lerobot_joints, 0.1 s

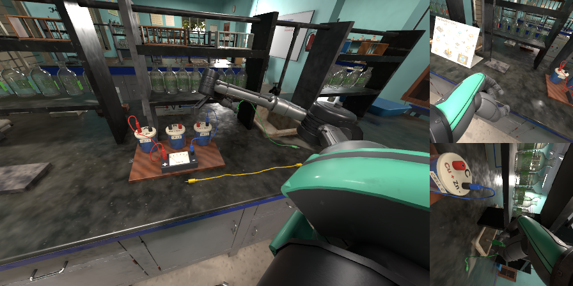R joints 84 70 -72 101 26 -106 25, 483 -520 235, -34 -70 -62, 89 -45 1, 2, tips 16 34 124, 16 56 126, 7 46 63, -10 43 56, -22 42 51. L joints 4 42 31 128 73 -83 46, 432 297 222, 18 -69 -70, -97 -25 0, 16, tips 15 -25 124, 15 -69 126, 6 -44 74, -10 -40 66, -22 -39 60. Torso joints 290. Base. Head -41 33. Camera 102 -58 480, 59 -55 -59, -65 -76 5
{"right_j1.pos": 84.0, "right_j2.pos": 69.8, "right_j3.pos": -71.6, "right_j4.pos": 101.4, "right_j5.pos": 26.3, "right_j6.pos": -106.0, "right_j7.pos": 24.6, "right_grip.pos": 2, "right_thumb_x.pos": 16.1, "right_thumb_y.pos": 34.0, "right_thumb_z.pos": 124.4, "right_index_x.pos": 16.5, "right_index_y.pos": 56.0, "right_index_z.pos": 125.8, "right_middle_x.pos": 6.7, "right_middle_y.pos": 45.5, "right_middle_z.pos": 62.7, "right_ring_x.pos": -9.8, "right_ring_y.pos": 42.8, "right_ring_z.pos": 56.2, "right_little_x.pos": -22.0, "right_little_y.pos": 42.1, "right_little_z.pos": 50.9, "left_j1.pos": 3.8, "left_j2.pos": 41.8, "left_j3.pos": 31.4, "left_j4.pos": 128.2, "left_j5.pos": 73.2, "left_j6.pos": -82.8, "left_j7.pos": 45.6, "left_grip.pos": 16, "left_thumb_x.pos": 15.5, "left_thumb_y.pos": -25.5, "left_thumb_z.pos": 124.1, "left_index_x.pos": 15.3, "left_index_y.pos": -68.8, "left_index_z.pos": 125.6, "left_middle_x.pos": 6.2, "left_middle_y.pos": -43.8, "left_middle_z.pos": 73.8, "left_ring_x.pos": -9.8, "left_ring_y.pos": -40.4, "left_ring_z.pos": 66.1, "left_little_x.pos": -21.6, "left_little_y.pos": -39.2, "left_little_z.pos": 59.8, "t1.pos": 289.8, "forward.pos": 0.0, "left.pos": 0.0, "turn_left.pos": 0.0, "pan.pos": -40.9, "tilt.pos": 33.1}

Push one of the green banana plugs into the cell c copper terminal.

{"right_j1.pos": 86.2, "right_j2.pos": 64.0, "right_j3.pos": -76.4, "right_j4.pos": 98.5, "right_j5.pos": 20.6, "right_j6.pos": -109.7, "right_j7.pos": 21.6, "right_grip.pos": 0, "right_thumb_x.pos": 17.1, "right_thumb_y.pos": 38.9, "right_thumb_z.pos": 122.4, "right_index_x.pos": 16.5, "right_index_y.pos": 51.0, "right_index_z.pos": 123.8, "right_middle_x.pos": 6.7, "right_middle_y.pos": 44.5, "right_middle_z.pos": 63.7, "right_ring_x.pos": -9.9, "right_ring_y.pos": 43.0, "right_ring_z.pos": 56.1, "right_little_x.pos": -21.6, "right_little_y.pos": 42.2, "right_little_z.pos": 50.8, "left_j1.pos": 3.8, "left_j2.pos": 41.8, "left_j3.pos": 31.5, "left_j4.pos": 128.3, "left_j5.pos": 73.3, "left_j6.pos": -82.9, "left_j7.pos": 45.7, "left_grip.pos": 16, "left_thumb_x.pos": 15.6, "left_thumb_y.pos": -25.0, "left_thumb_z.pos": 124.0, "left_index_x.pos": 15.9, "left_index_y.pos": -68.1, "left_index_z.pos": 125.6, "left_middle_x.pos": 6.2, "left_middle_y.pos": -43.9, "left_middle_z.pos": 74.0, "left_ring_x.pos": -9.8, "left_ring_y.pos": -40.6, "left_ring_z.pos": 65.7, "left_little_x.pos": -21.5, "left_little_y.pos": -38.9, "left_little_z.pos": 59.1, "t1.pos": 289.3, "forward.pos": 0.0, "left.pos": 0.1, "turn_left.pos": 0.0, "pan.pos": -40.9, "tilt.pos": 33.0}
